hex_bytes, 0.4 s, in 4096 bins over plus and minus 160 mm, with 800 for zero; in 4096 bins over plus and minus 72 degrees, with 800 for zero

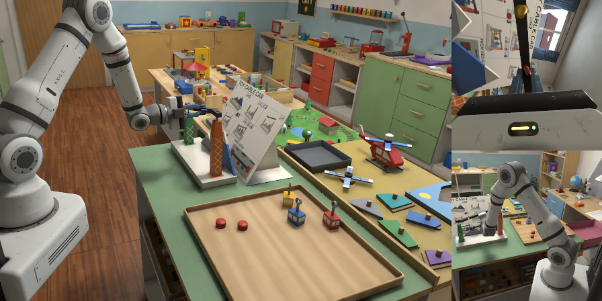R -69 437 1233, 91 -1 41, -12 -96 25, 14. Base. Camera 668, 2 43 90, 100 -4 0

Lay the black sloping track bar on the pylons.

8237877FF7F97FF7F9FEE800800800
